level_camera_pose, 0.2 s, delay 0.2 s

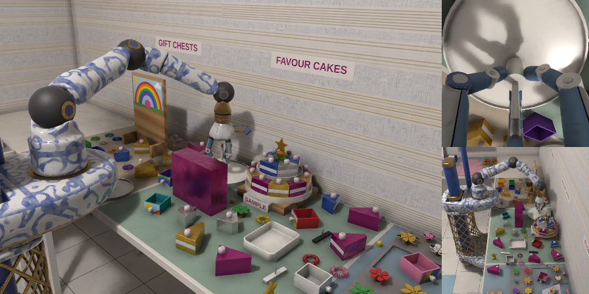R 14 551 1290, 0 100 0, -50 0 -87, 23, tips 0 -20 145, 17 11 145, -16 10 145. Base. Camera 1391, 1 36 93, 100 -2 0
R503638573500600500450500413023t500500500i500500500m500500500 B500500500

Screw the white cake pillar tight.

R504638573500600500492500400029t500497500i502502500m497502501
